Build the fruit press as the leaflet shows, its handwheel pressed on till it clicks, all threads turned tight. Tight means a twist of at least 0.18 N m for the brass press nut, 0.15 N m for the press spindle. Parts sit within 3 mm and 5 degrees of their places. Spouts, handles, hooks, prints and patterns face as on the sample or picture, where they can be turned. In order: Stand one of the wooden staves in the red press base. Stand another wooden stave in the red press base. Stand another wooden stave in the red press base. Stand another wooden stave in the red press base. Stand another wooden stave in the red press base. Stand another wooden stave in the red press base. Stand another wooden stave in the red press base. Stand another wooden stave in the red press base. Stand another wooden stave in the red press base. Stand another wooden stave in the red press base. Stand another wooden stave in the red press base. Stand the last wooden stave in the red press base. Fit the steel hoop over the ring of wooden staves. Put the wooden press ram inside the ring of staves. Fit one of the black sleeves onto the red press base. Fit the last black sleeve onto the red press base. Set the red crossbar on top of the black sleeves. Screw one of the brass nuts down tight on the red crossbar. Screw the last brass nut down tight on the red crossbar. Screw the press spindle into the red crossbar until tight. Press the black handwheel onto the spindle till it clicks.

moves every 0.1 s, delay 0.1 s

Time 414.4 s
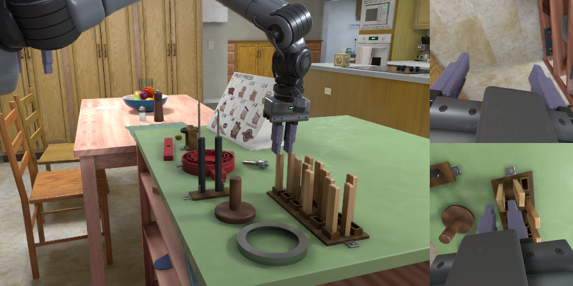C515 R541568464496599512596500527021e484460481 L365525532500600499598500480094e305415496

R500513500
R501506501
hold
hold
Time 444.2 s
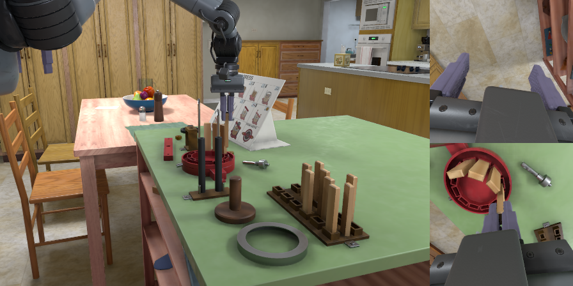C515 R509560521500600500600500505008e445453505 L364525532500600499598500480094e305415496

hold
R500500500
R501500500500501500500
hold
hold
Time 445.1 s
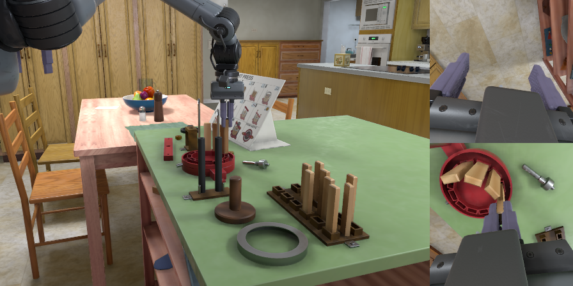C515 R509564521500600500600500505008e446456506 L364525532500600499598500480094e305415496

R500512500
R500510500
hold
R500501500
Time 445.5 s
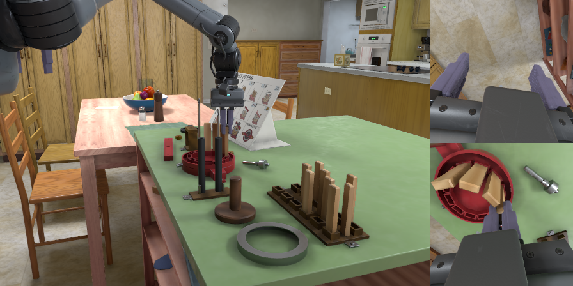C515 R509570521500600500600500505008e447459507 L364525532500600499598500480094e305415496

hold
hold
R500500500500500500510
hold
hold
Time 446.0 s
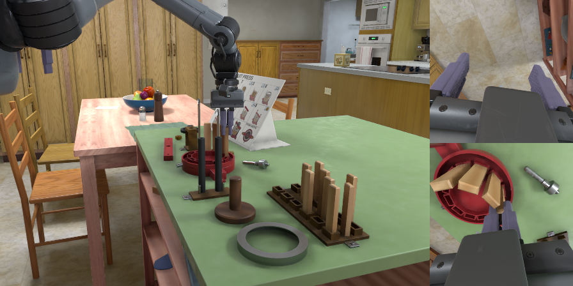C515 R509570521500600500600500505008e447459507 L365525532500600499598500480094e305415496

hold
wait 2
R500497500
R500490500
R501482499500500500509e495492498
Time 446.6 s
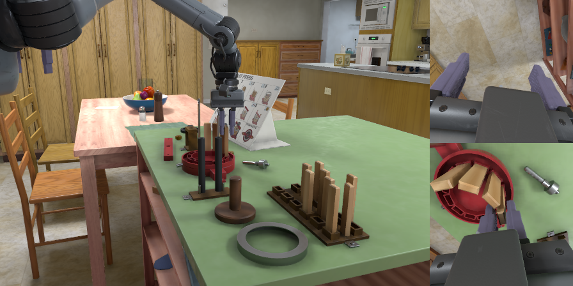C515 R509570521500600500600500505018e447459507 L364525532500600499598500480094e305415496

R503474495500499500500
R508473485500498500500
R515479472500497500500
R521488462500497500500
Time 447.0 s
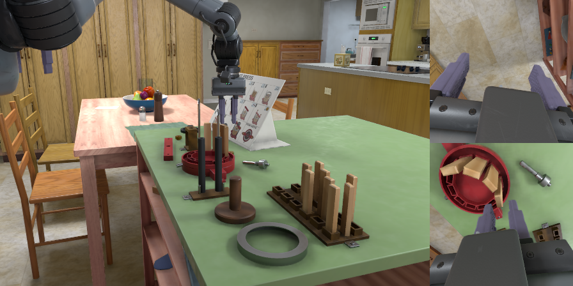C515 R511559518500600500600500507027e445454505 L364525532500600499598500480094e305415496

R524494458500496501500
R525496456500496501500
R525497455500496500500
R525497455500496500500
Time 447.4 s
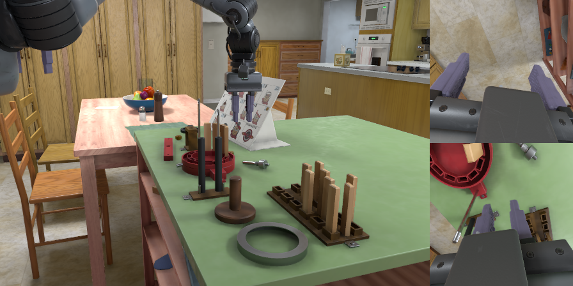C515 R521556501500600500599500512027e454452501 L365525532500600499598500480094e305415496

R525497455500495500500
R525497456500495500500
R525497456499496500500
R524498456499496500500
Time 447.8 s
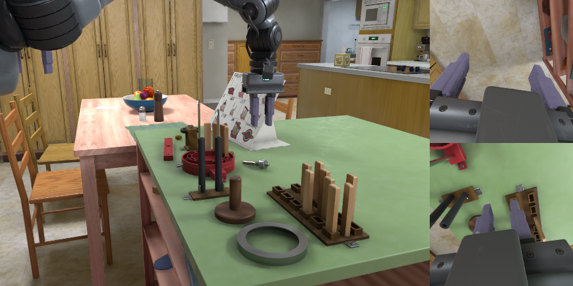C515 R532554481500600501598500519027e465453495 L365525532500600499598500480094e305415496

R525500456500496500500
R525503456500496500500
R524506456500496499500
R522511459500496499500
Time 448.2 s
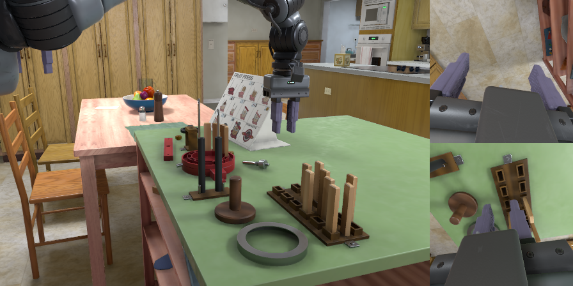C515 R543554461499600500597501525027e478456486 L365525532500600499598500480094e305415496

R520517464500497500500
R515519475500498500500
R508517488
R503512497500499499500
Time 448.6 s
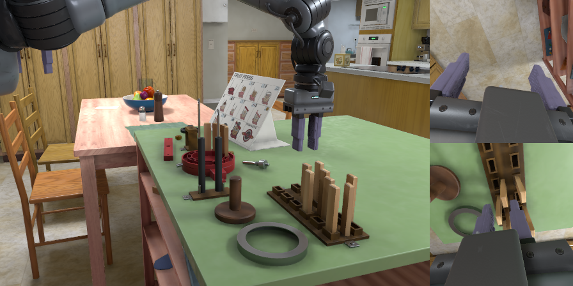C515 R551561446500600500595500530027e489462476 L365525532500600499598500480094e305415496

hold
R499501500500500500500
hold
hold
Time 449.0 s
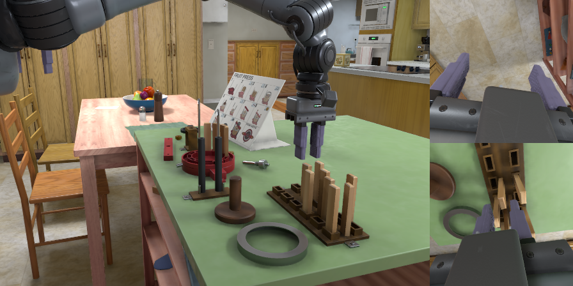C515 R551564445500600500595500531027e490463475 L365525532500600499598500480094e305415496

R500504500500498500500
R501509500500496500500
R500517500500496500500
R500522500500497500500
R500519500
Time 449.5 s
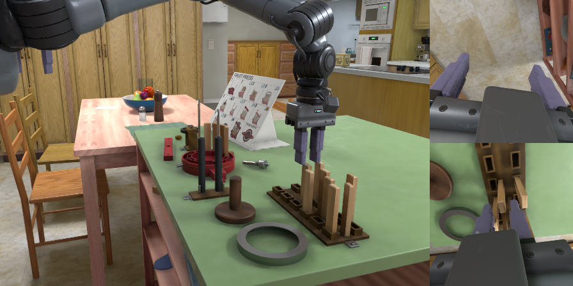C515 R552568445500600500594500535027e491466475 L365525532500600499598500480094e305415496

R500512500
R500505500
hold
R500500500
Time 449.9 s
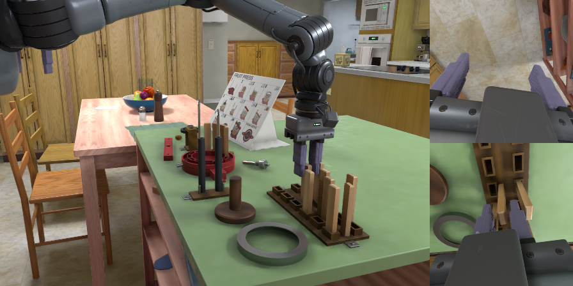C515 R552574445500600500593500536027e493469475 L365525532500600499598500480094e305415496

R500500500500500500473
hold
hold
hold
hold
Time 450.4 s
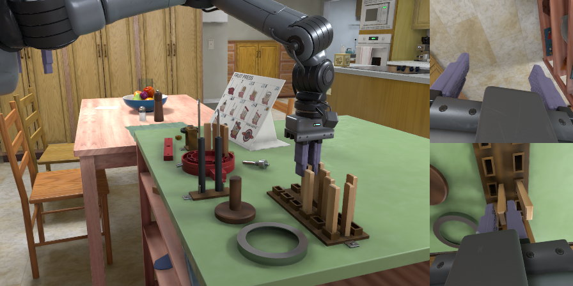C515 R552574445500600500593500536011e493469475 L365525532500600499598500480094e305415496

hold
R500499500
R500493501
R499485502500499500500
